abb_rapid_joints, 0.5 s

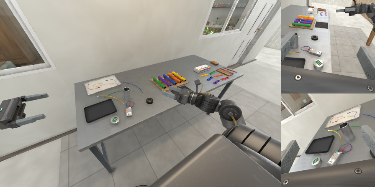R joints -16 37 47 135 -55 -1 -94, 442 -404 276, 90 43 -7, 39 -87 -30, 110. L joints 62 45 -45 85 -56 48 -135, 574 174 332, -5 -100 -7, -99 5 -10, 110. Torso joints 791. Camera 124 -42 645, 66 -37 -65, -49 -87 0
T_ROB_R: MoveAbsJ [-15.7,36.5,47.4,135.4,-54.5,-1.3,-94.4], vmax, fine, tool0;
T_ROB_R: g_MoveTo 110.0;
T_ROB_L: MoveAbsJ [62.4,44.6,-45.1,84.7,-56.2,48.1,-134.6], vmax, fine, tool0;
T_ROB_L: g_MoveTo 110.0;
Set_torso [790.6];

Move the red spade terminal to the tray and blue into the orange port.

T_ROB_R: MoveAbsJ [-4.7,43.6,28.3,136.8,-59.5,-24.3,-83.0], vmax, fine, tool0;
T_ROB_R: g_MoveTo 76.2;
T_ROB_L: MoveAbsJ [52.1,41.5,-40.2,99.5,-47.1,22.2,-121.9], vmax, fine, tool0;
T_ROB_L: g_MoveTo 98.0;
